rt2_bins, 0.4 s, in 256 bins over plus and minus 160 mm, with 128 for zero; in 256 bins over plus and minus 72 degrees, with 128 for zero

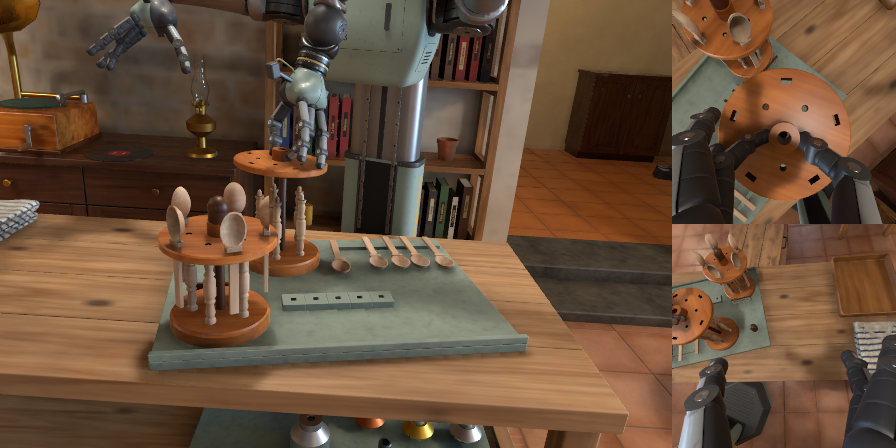R 522 -302 355, 52 25 -81, 42 -91 -1, 126, tips 0 -76 145, 23 103 129, 0 74 147, -23 103 129. L 542 20 233, 38 -13 -91, -38 -93 -2, 27, tips 0 23 144, 23 -78 145, 0 -21 147, -23 -79 145. Base. Camera 1376 484 451, -86 -36 -35, -41 91 6

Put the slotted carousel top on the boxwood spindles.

0 128 128 128 128 128 128 0 128 128 128 128 128 128 128 128 128 128 128 128 126 128 126 132 130 128 231 128 128 128 128 128 128 128 128 128 128 128 128 128 128 128
